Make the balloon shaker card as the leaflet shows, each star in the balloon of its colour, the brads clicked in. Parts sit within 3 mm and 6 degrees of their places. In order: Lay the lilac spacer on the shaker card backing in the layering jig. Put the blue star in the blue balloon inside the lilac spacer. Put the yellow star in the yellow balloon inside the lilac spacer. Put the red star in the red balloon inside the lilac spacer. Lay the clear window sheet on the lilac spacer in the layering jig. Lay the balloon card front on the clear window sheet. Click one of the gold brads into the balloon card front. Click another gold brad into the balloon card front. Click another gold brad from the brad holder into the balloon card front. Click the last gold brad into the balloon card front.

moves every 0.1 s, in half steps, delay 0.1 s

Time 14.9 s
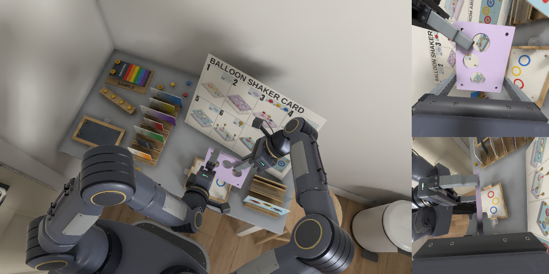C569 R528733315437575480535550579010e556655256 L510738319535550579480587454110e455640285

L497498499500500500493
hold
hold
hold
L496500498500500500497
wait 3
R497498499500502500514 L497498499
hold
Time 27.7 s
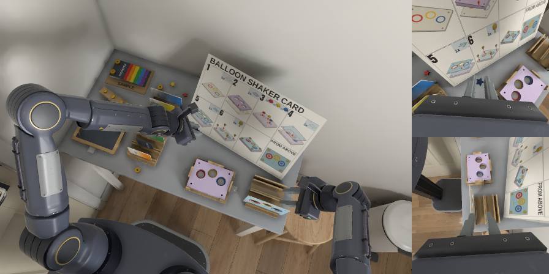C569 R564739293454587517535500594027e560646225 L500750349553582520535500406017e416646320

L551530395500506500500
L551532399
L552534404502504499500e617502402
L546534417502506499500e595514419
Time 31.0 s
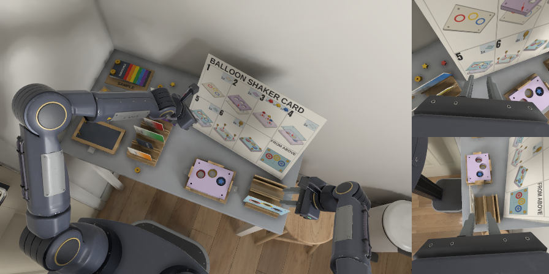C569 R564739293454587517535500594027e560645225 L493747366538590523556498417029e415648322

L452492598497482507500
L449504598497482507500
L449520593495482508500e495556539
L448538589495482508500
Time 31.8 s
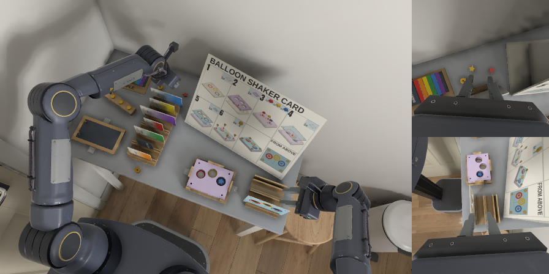C569 R564739293454587517535500594027e560645225 L474755403522594524575499433032e413668335

L488534515499492503500
L496518505
L500504500
hold
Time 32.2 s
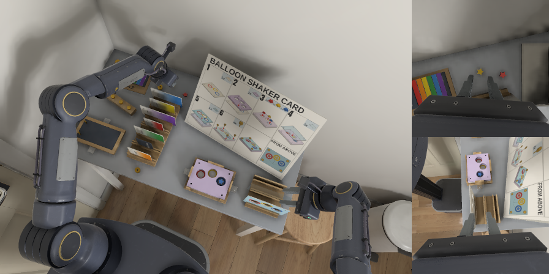C569 R564739293454587517535500594027e560645225 L471763408519595524578500438032e415675338

hold
hold
L503512505500494500500
L508526512500486500500
L512536514500484500500
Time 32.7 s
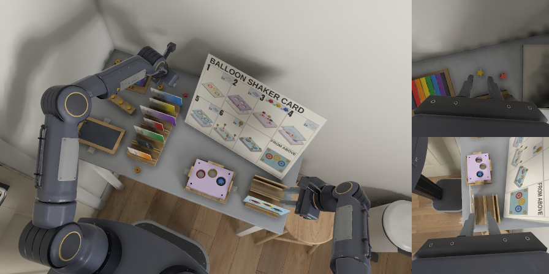C569 R564739293454587517534500594027e560645225 L471764408519595525579500439032e415675338

L510536512500486500500
L505532508
L503526505
L498514501
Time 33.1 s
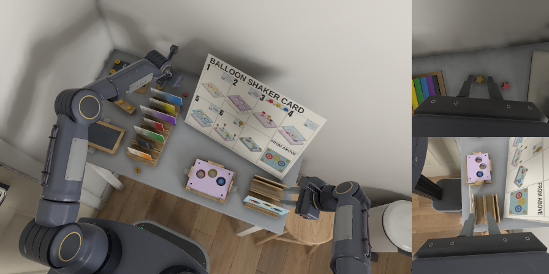C569 R564739293454587517535500594027e560645225 L474772411516595526585500447032e420682340

L499506498
hold
hold
L499498498500500500467
hold
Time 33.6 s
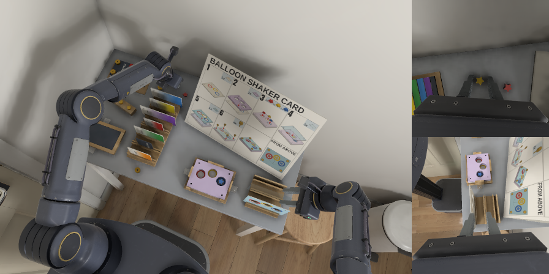C569 R564739293454587517535500594027e560645225 L474774411516595526584500446032e421684340

hold
hold
hold
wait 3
L499476496502502499500
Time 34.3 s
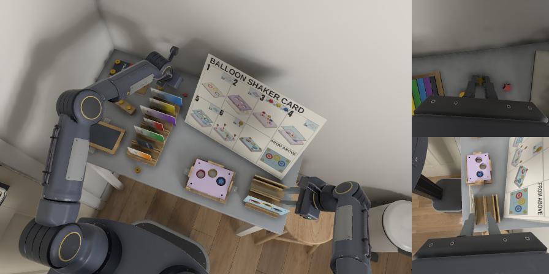C569 R564739293454587517535500594027e560645225 L474774411516595526584500446017e421684340

L502450489502504499500
L512424471500510500500e493444483
L520416454498514501500e495432474
L525416440500516500500
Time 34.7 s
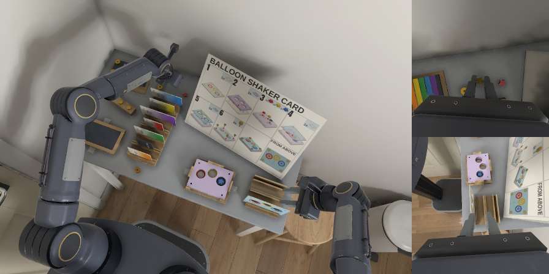C569 R564739293454587517534500594027e560645225 L475765409518595526583500444017e419677338

L531424430500518500500
L531434420498520501500
L535444410498522501500
L534464406500522500500
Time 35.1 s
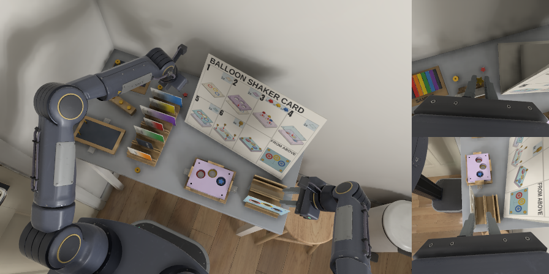C569 R564739293454587517534500594027e560645225 L482749395520595523575500433017e417662331

L540480400499524498500
L537498399500524500500
L537510399500522500500
L538520397500522500500
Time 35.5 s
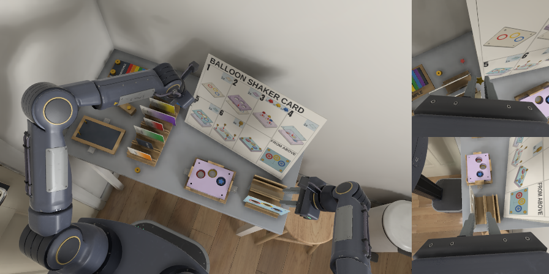C569 R564739293454587517534500594027e560646225 L490745375524595520563501422017e416653326

L536526402498522501500
L535532403497522499500
L533536404499520498500e539494486
L535538403500518500500
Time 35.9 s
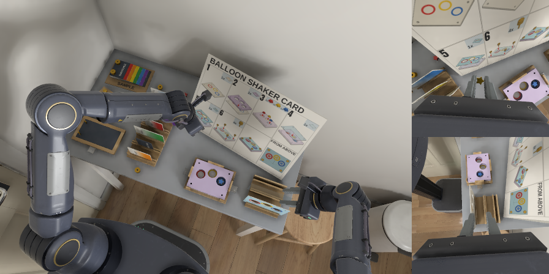C569 R564739293454587517534500594027e560646225 L498750354526595515549500413017e421651323

L536536405500518500500
L537536404500518500500
L535534408500516500500
L530532418500514500500
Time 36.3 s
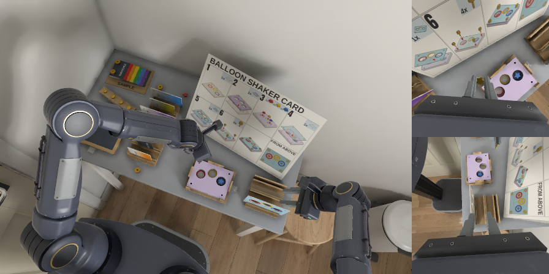C569 R564739293454587517534500594027e560645225 L506758334528595512537500407017e432650319

L526528433500512500500
L519524452499510498500
L510522472499508498500
L503514486
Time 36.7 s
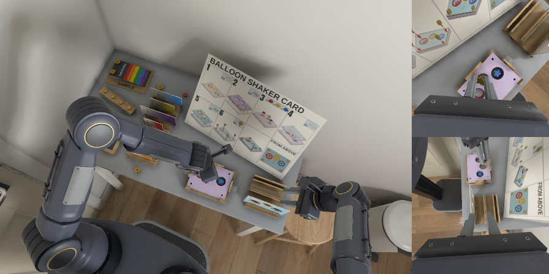C569 R564739293454587517534500594027e560645225 L512764321529595510530501404017e442651315

hold
hold
hold
L496504501500502500500
L493508500500504500513
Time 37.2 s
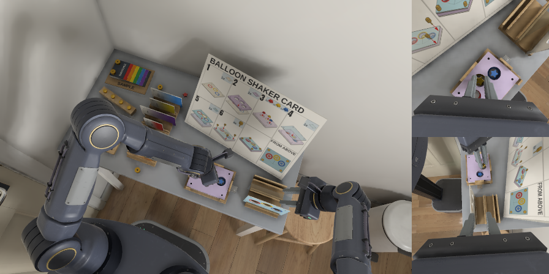C569 R564739293454587517534500594027e560645225 L513766319530595508527500404017e443652315

hold
hold
hold
hold
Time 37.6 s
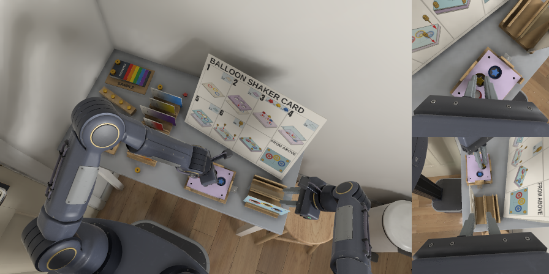C569 R564739293454587517535500594027e560645225 L512768319530595508525500403017e443653316

L497500499
hold
hold
hold
L496474505501498502500
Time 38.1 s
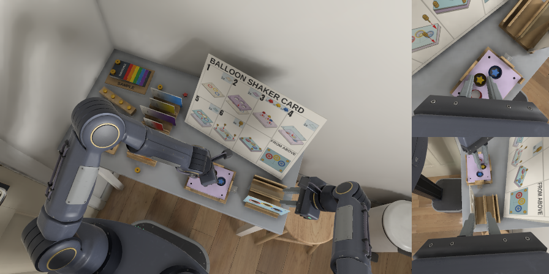C569 R564739293454587517535500594027e560645225 L512768319530595508525500403030e443653316

L494452516499496503500
L484452549498494504500
L469466580497490507500
L459474598497488507500
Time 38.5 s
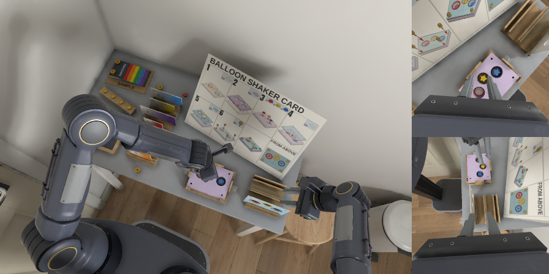C569 R564739293453587517534500594027e560645225 L511761323528596508528500404030e437651317

L453476600497490507500e449512528
L449476601497490507500
L448474596497490507500
L448470596497490507500
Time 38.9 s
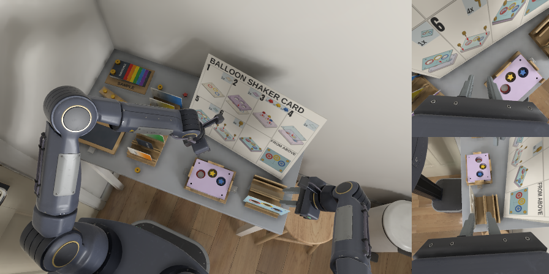C569 R564739293454587517535500594027e560646225 L502756344522597508535499406030e427653324

L447470594497490507500
L446472593497490507500
L445472595497490507500
L448472596497490507500
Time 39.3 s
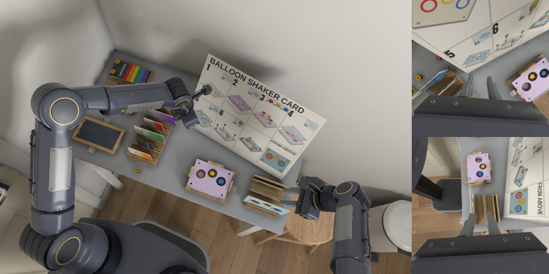C569 R564739293454587517535500594027e560646225 L491750364517598507542499409030e419657328

L449474598497490507500
L454484597498488508500
L462496599498488508500
L488526587498488508500
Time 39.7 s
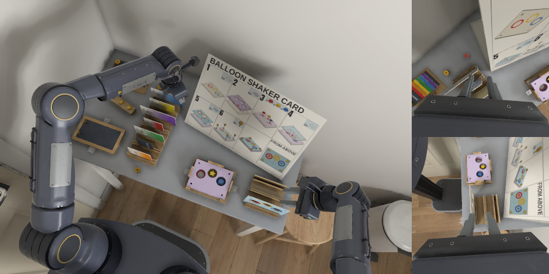C569 R564739293454587517535500594027e560646225 L481745384512599505549499413030e417663332

L511552572497490507500
L531568540499494506500
L536568515
L527554501503498501500
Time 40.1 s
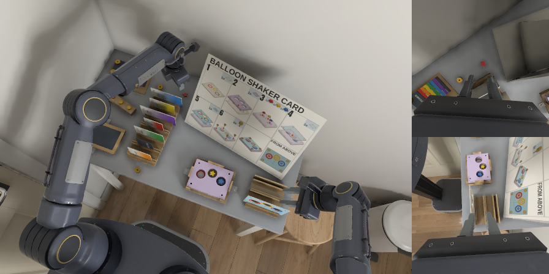C569 R564739293454587517535500594027e559646225 L481754399506600503554499416030e428680337

L515538497
L506518498
hold
hold
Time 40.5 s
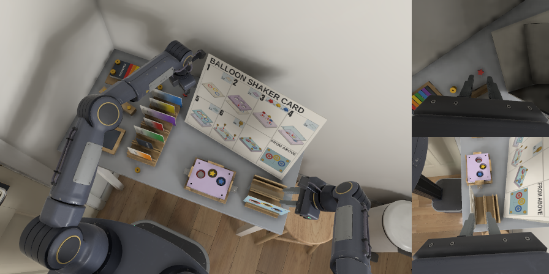C569 R564739293454587517535500594027e559645225 L485763399506600504555500417030e433687338

hold
L501516497
L502532499500498500500
L502542499
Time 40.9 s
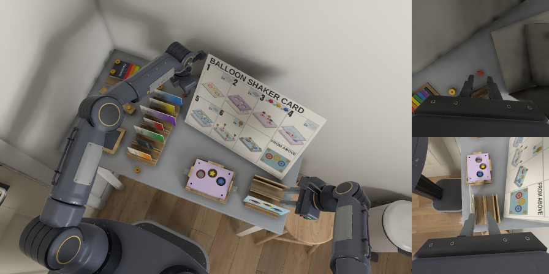C569 R564739293454587517535500594027e559645225 L486765399506600504555500417030e433687338

L500540500500498500500
L499534498e514524500
L499524498
L501512497
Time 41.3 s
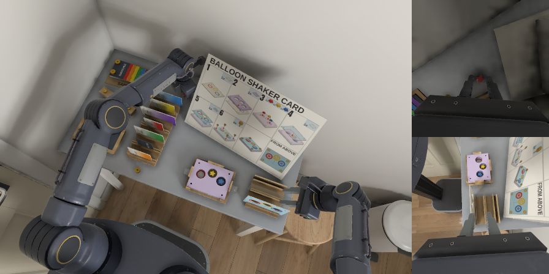C569 R564739293454587517535500594027e559645225 L486773399505600504556500417030e435693338

L499506498
hold
hold
L499498498499500498470
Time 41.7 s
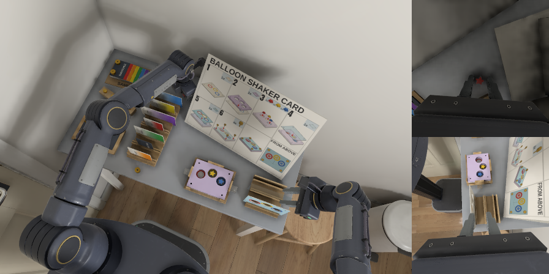C569 R564739293454587517535500594027e559645225 L486775399506600504556500417030e436694338

hold
L496498498500500500500
hold
hold
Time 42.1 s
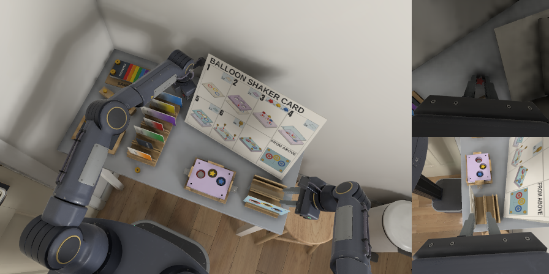C569 R564739293454587517535500594027e559645225 L486775399506600504556500417018e436694338

L499498498
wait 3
R502518511501500502500 L493472500
R506538520501502502500 L486444500
R506554520 L471416500500504500500
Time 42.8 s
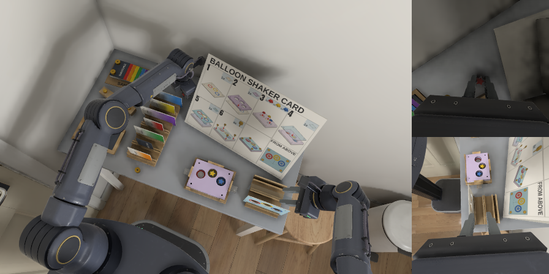C569 R565742294453586517535500594027e560647225 L486771399506600504556500417018e435693338

R502556511 L456404491500506500500
R501548504 L450398475500510500500
R497536499502500499473 L459406452500514500500
R497518499 L483432423498516501500e455414472
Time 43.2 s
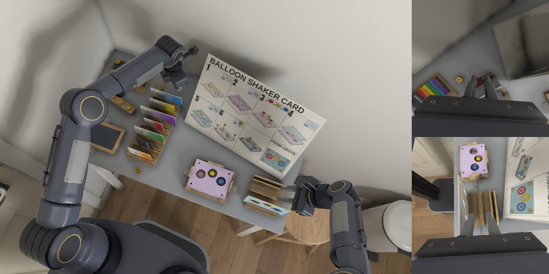C569 R565751297453586518535500594027e565653230 L479754397506600504553500415018e425677337

R499506498 L502458401498518501500e469422468
L521486390497518499500e485440469
L531504391499516498500
L536516390500514500500
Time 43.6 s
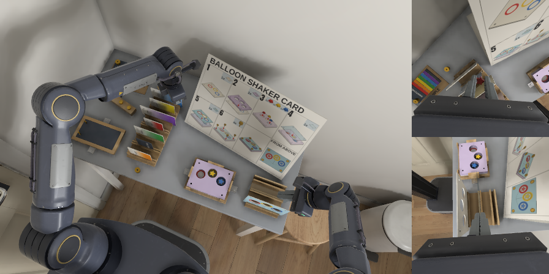C569 R565754297453586518535500594000e566654230 L480745376507600503540500408018e418660330

L539522391500514500500
L541528392498514501500
L541530394497512499500
L541532394499512498500
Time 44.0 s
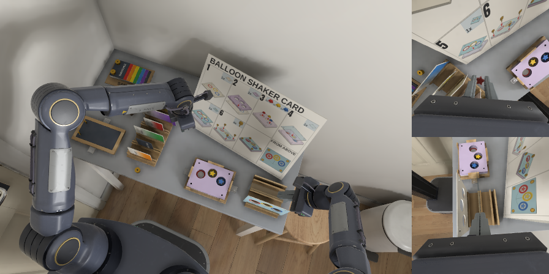C569 R565754297453586518535500594000e566654231 L489750354506600502531500405018e420655326

L539534396502512499500
L536536395500512500500
L534538399500512500500
L527536410500512500500
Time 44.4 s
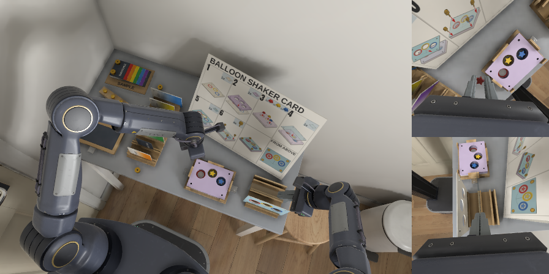C569 R565754297453586518535500594000e566654231 L497758333507600502523500403018e429653323

L520534425499512498500
L513532446499510498500
L507528467500508500500
L502518484
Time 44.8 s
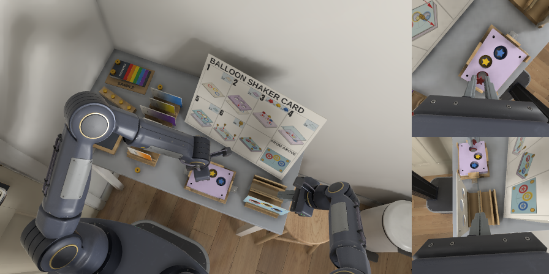C569 R566754297453586518535499594000e566654231 L502765319507600501515500401018e438655321

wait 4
L497498499
hold
L496498501
hold
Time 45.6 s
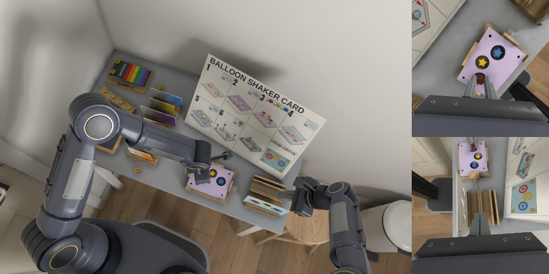C569 R566754297453586518535500594000e566654231 L502767318507600501514500401018e440656320

hold
hold
L500506500499498498500e508502497
L500512500499496498512e511504498
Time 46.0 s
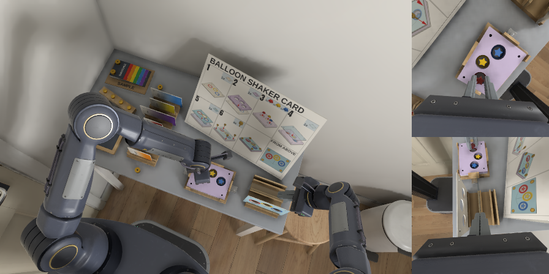C569 R566754297453586518535500594000e566654231 L502767318507600501514500401018e439656321

L499510498500496500500e507506500
hold
L497498499
hold
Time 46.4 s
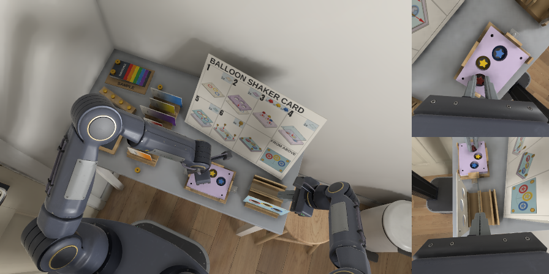C569 R566754297453586518535500594000e566654230 L502769318507600501516500401018e441657320

hold
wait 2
L497480499500500500522
L497462499500500500540
L497458499500500500540
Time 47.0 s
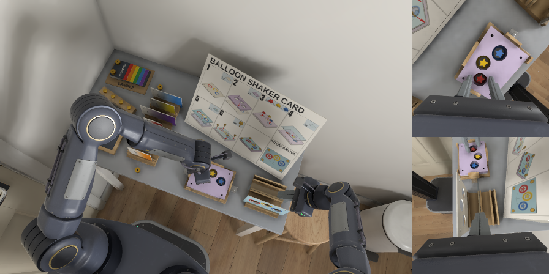C569 R566754297453586518535500594000e566654230 L502768318507600501516500401037e440656320

L497466499500500500540
L499480498500500500537
hold
hold
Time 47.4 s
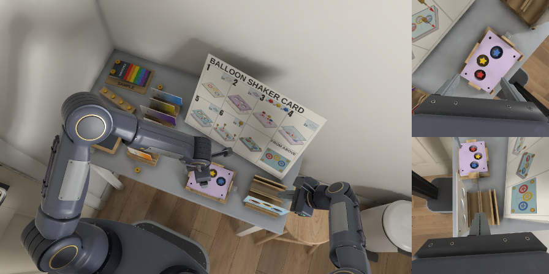C569 R566754297453586518535500594000e566654230 L502760318507600501516500401102e437653319

hold
hold
L494498499503502501500
L487498494508506505500
L477498491515510512500e511494488
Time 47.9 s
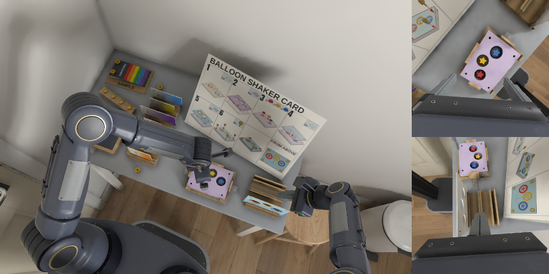C569 R566754297453586518535500594000e566654230 L502760318506600502515501401110e437652319

L471496488525516517500e516492485
L466490491534522519500e521488477
L469480496543524518500e525484469
L479470504551526512500e526484466
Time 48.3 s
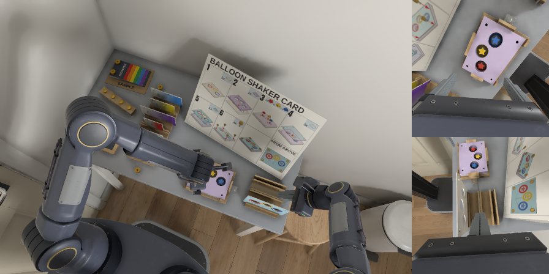C569 R566754297453586518535500594000e566654230 L497760316497598518503518402110e440650315

L493456507558530505500e527482461
L508444505561532498500e526480456
L523434499558532491500e525482458
L534430490555534481500e521484460
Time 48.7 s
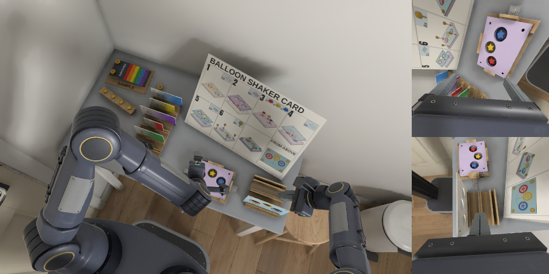C569 R566754297453586518535500594000e566654231 L496750317502581559481558421110e445646307

L538432482545532478500e518486465
L538438475537528476500e515488469
L533448474529524479500e511492473
L522464479518518484500e508496483
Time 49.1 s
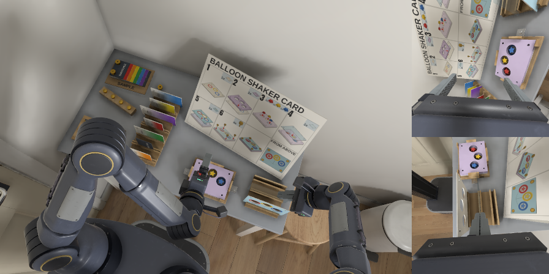C569 R565754297453586518535500594000e566654231 L504736313527557577478582447110e449643299

L510480486509510492500e503498491
hold
L499498498502500499500
hold
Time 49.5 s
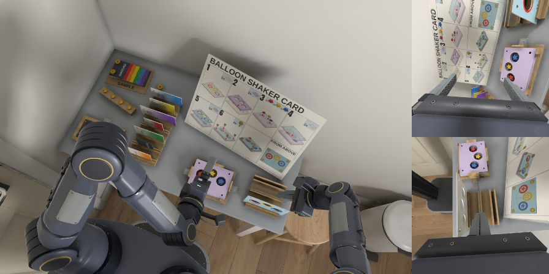C569 R566754297453586518535500594000e566655231 L506733311535550579479586454110e450642297

hold
R494474499497500499500
R488450503494500502500
R460444519487502506500
